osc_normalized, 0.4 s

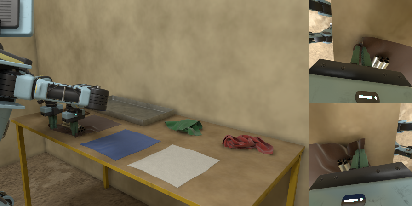R 405 -137 813, 0 0 -100, -100 -2 0, 2. L 383 40 813, -1 0 -100, 100 2 -1, 9. Base. Camera -407 -1411 1366, 73 64 -26, 66 -75 1

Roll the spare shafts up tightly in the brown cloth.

[0.006, -0.004, 0.000, 0.003, 0.002, -0.011, 1.00, 0.000, 0.000, 0.000, 0.000, 0.000, 0.000, 0.87, 0.000, 0.000, 0.000]
